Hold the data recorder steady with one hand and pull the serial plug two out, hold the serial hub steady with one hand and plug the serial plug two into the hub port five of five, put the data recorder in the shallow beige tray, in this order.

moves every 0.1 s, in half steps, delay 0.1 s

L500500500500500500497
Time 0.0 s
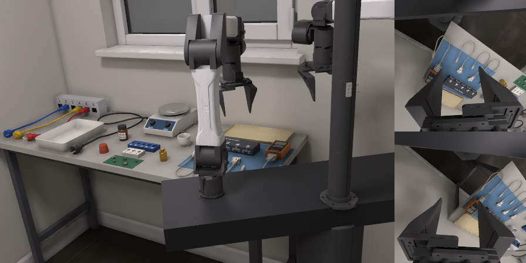C522 R591600553499600500401499489075 L523606551501600500401501490075

L499512508502502501500
L494530524506506502494
L493550543516514503500
L491566561529522504492
L491582579542532503500
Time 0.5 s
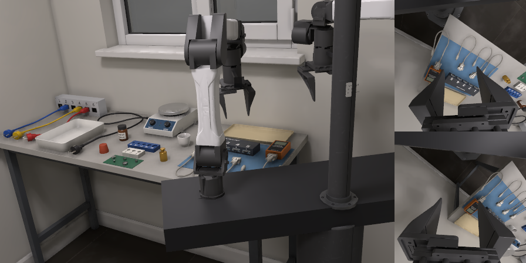C522 R591600553499600500401499489075 L523611556501600507400501494058

L490594591555542499494
L493608595558548496500
L494618591558550492496
L498614577550544491500
L499602565540538489500
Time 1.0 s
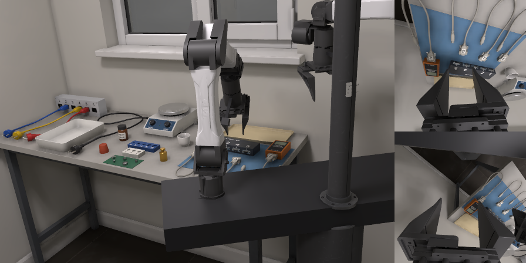C522 R591600553499600500401499489075 L522633575511590542403500526048

L501592548527528492500
L502584536518518494500
L505566528
L508546527505502498500
L506530522
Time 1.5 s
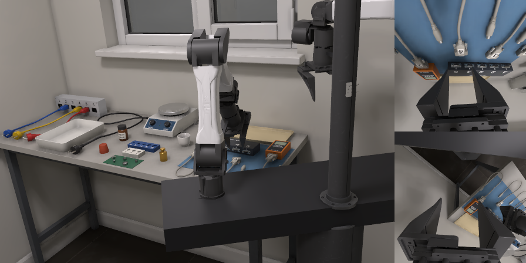C522 R591600553499600500401499489075 L523649586523580555409499541048

L505516515503500499500
hold
hold
L501502507
L497516501500500500500
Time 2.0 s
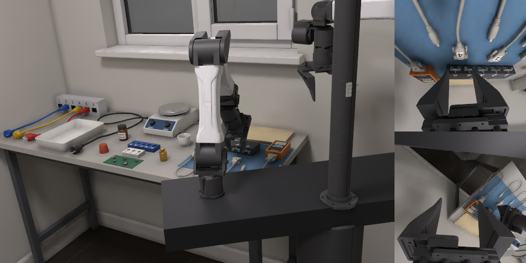C522 R591600553499600500401499489075 L524651587523580555409498541048

L494534493499500502500
L491546490
L489550489498500504500
L491544492
L493538495
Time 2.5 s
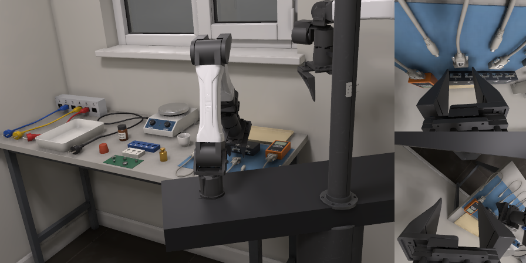C522 R591600553499600500401499489075 L523657586523580555409498541048

L493530495
L493524497
hold
hold
hold
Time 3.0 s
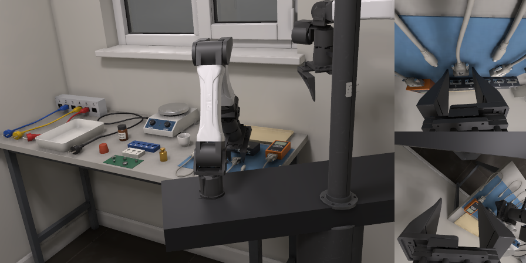C522 R591600553499600500401499489075 L523661586523580555409497541048

L493510495499500502460
L493510495499500502460
L493508495499500502460
L495508496497500501490
L493502495498500499490
L494490493498500499490
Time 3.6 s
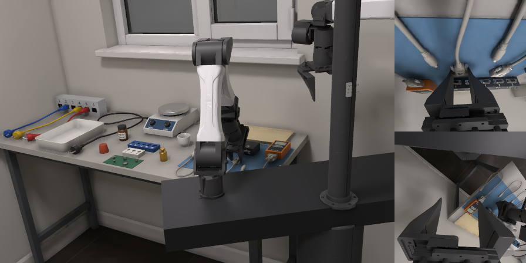C522 R591600553499600500401499489075 L523661586523580556409497541030

L491484492501502498500
L483480493504502500500
L479484493507500499500
L479492493
L484496496
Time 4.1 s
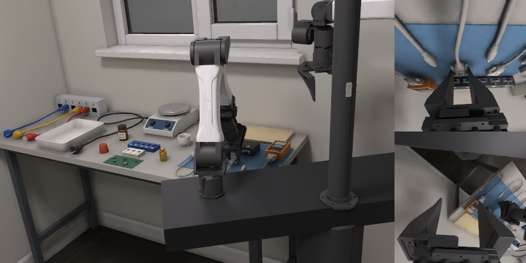C522 R591600553499600500401499489075 L520660585523579556409497541030

hold
L497494503503502499518
L498492504
hold
hold
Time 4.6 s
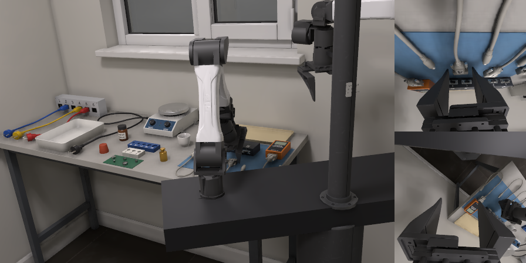C522 R591600553499600500401499489075 L519660584524579556409498541048

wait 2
R492518514504488500494 L500480506
R482536527511476500485 L501466509504500500500
R473552543519458501500 L502456510
R469560548523444503490 L506450511
R464556550529428512500 L511446509
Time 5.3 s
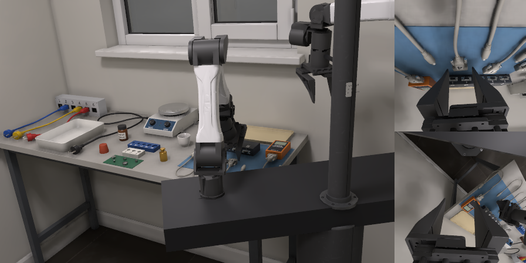C522 R589604556497600506402499478060 L519657584524579557409497541048

R458548552533418520492 L521446507
R460546553535414526500 L542456505500502500500
R462542553535414530491 L559470503500506500500
R462540549532412533500 L568488498497508501500
R461540551528412536492 L572500498496510500500
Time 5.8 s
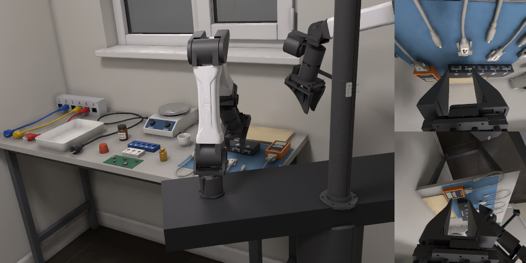C522 R581615567476595520430497429033 L525650584524579556410497543048

R463552552519412536500 L572506498496510500500
R464562550513412536490 L570508499496510500500
R462564549506412537500 L565506495497508503500
R461564551501412539492 L561504495497508503500
R464566554494414539500 L557502498497506501500
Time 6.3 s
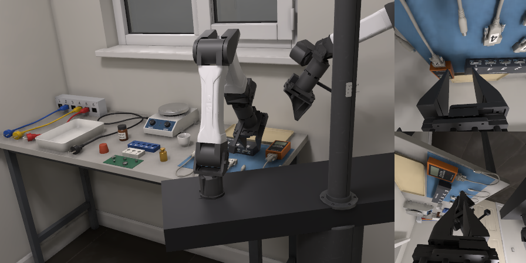C522 R572625578443582506488499401015 L539649584528580553413498549048

R461562566494422539495 L553502498497506501500
R464562574496442531500 L548502501
R471562574496464520500 L542502498499504502500
R480560568495482511500 L537504500
R488558560 L530504502500502500500
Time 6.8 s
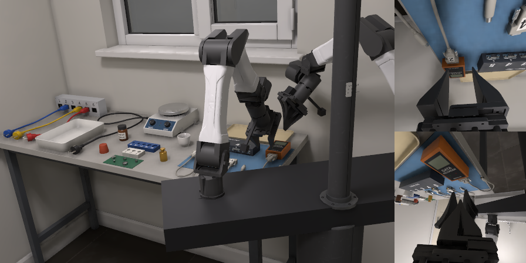C522 R565638591431567471538499408000 L549649583530581551415498553048

R498548547 L526506506501500498500
R500536535 L520504509503500499500
R501522522 L516504509
hold
hold
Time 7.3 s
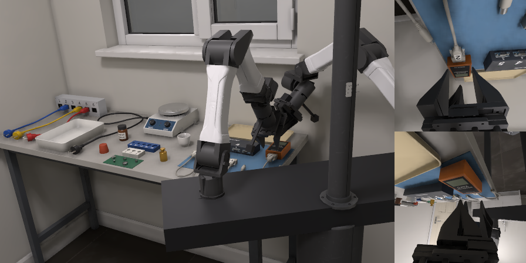C522 R563646600431565468541499409000 L554650584531580551416498554048

hold
R492516492497500501500 L506512502501498498500
R485528485495500502500 L503526497500498500500
R484538482 L504538495
R486544477 L501544492
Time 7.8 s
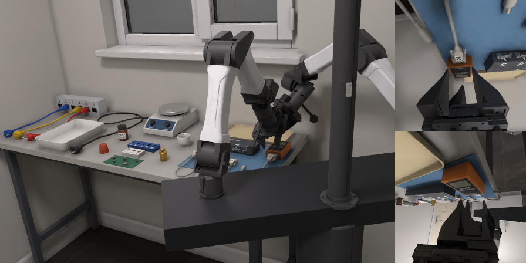C522 R562648600430565469541500409000 L554652584531580552416498553048

R490542476 L499546491
R495540481 L499542493
R499538487 L499536493
R502538486494500498500 L500532496
R506536485493500495500 L500526496
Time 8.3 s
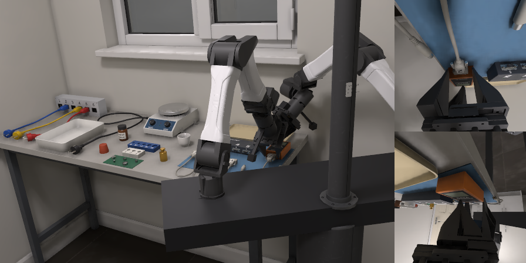C522 R561654598431565468541499409000 L554659584531580552416498553048

R511536483493500491500 L500520496
R515544480492500488500 L500516496
R520550478491500485500
R522552479
hold
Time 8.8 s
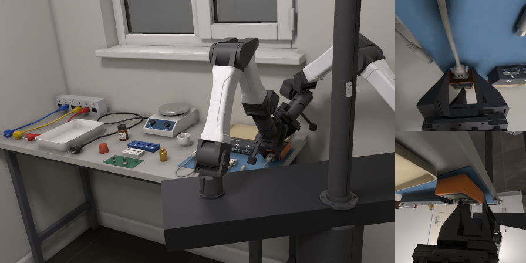C522 R561654598431565468541499409000 L554661584531580552416498553048

hold
R550588469487500469500 L499498497502500501500
R579624457483500454500 L498490499503500499460
R609660438477500436500 L500490500504500500460
R633690422474498424500 L498492495502500501460
R638696421474498422500 L477508462491500507490
R638696421 L455528422474502515490
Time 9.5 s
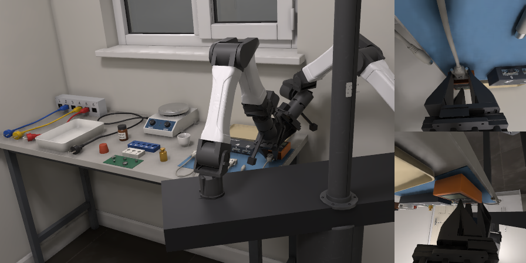C522 R563655598433566467541496409000 L554661583531580552415498553030

L434542385456512523490
L416552356438522528500
L415552351436522529500
L415552351439510531500
L416554356446482536500
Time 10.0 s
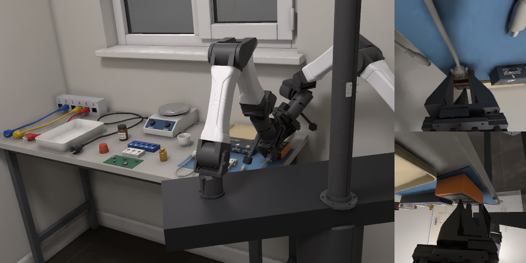C522 R563656598433566467541496409000 L553661582535581547421499561030

L415556362452460541500
L428552387462460538500
L437550397463478530500
L441550397457514521500
L447548399451540514500
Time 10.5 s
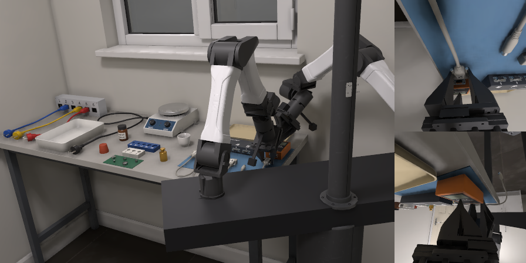C522 R563656598433566467541496409000 L549662576521585548411497545030

L451548401453542513500
R631684421477498427500 L455544411460528513500
R598646442481500447500 L476528453480510507500
R568608463485500463500 L496514494496502500500
R561602458484500465500 L498512499498502499500
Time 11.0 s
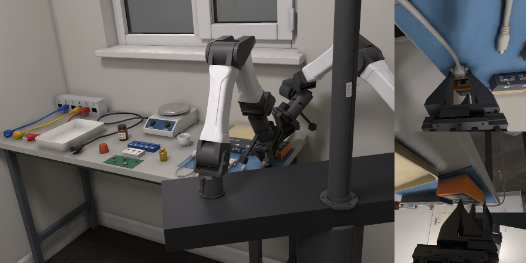C522 R562655599432566468541498409000 L549662576531586540422499562030

R565602460 L501512498
hold
R565604465
hold
hold
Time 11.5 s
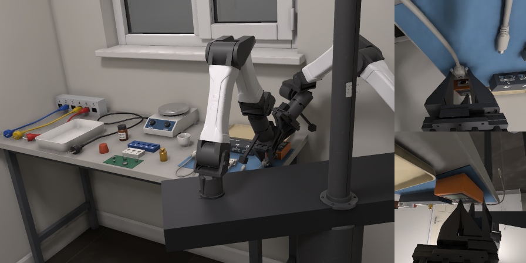C522 R561655598431564467541497409000 L549662576531586541422499562030

hold
hold
hold
hold
hold
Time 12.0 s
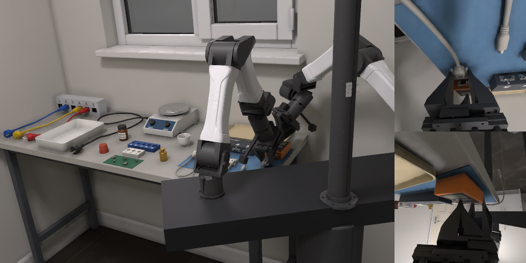C522 R561655598431564467541497409000 L549662576531586541422499562030

hold
hold
hold
hold
hold
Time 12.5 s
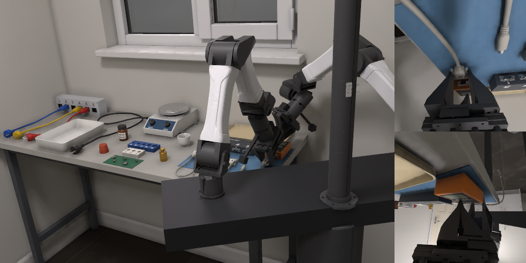C522 R561655598431564467541497409000 L549662576531586541422499562030

hold
hold
hold
hold
hold
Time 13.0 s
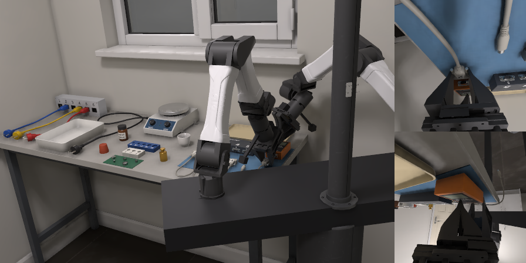C522 R561655598431564467541497409000 L549662576531586541422499562030

R546570478492502473500 L499506497498500499500
R528536490495500485500 L498498499
R510494498499500493500 L496474505503500497500
R491456507501502498500 L489450515506500496500
R465450522504508502500 L463444532509498493500
R433452539507514503500 L434454548512498492500
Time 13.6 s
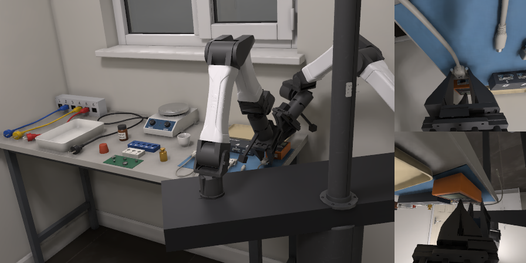C522 R561653597431563465542495409000 L548660576531586541422499562030

R411466541508516506500 L416476560512496492500
R401482534506516507500 L414496559510496496500
R412502524502514505500 L428508557510496496500
R428518515499510502500 L444520555508498497500
R450526511498506499500 L466528544506498496500
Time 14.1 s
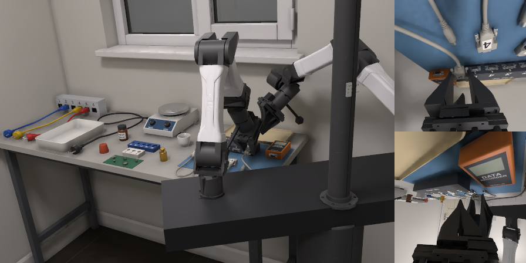C522 R545645604425561475532500405000 L534655587533581548420498560030

R464526509 L484526537506498496500
R478520506 L495516526505498498500
hold
hold
hold
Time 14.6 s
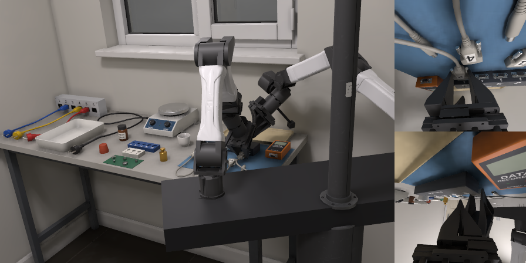C522 R539649605424561476529499404000 L530660591534581548419499558030

hold
hold
hold
hold
hold
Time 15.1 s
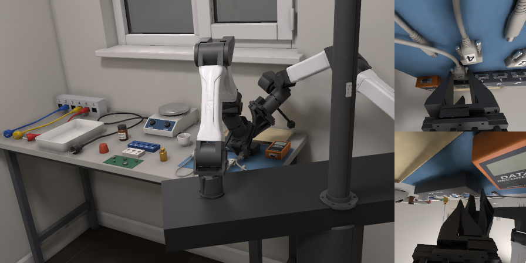C522 R539649605424561476529499404000 L530660591534581548419499558030

hold
hold
R491520496500502500500 L495500522
R491530490498502499500 L494502526506498502500
R493540486497500497500 L494502526
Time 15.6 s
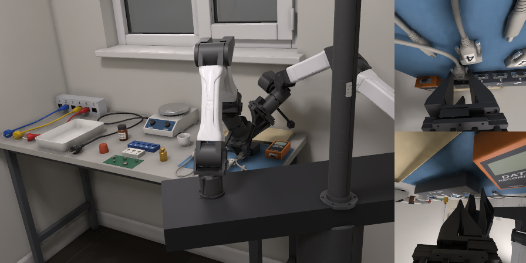C522 R538649605424560477529500404000 L529661591534581549419499558030

R500544485 L495500526507500503500
R503544488
R508546492496502494500 L495498522
R510546491495502491500
R514546488494502489500
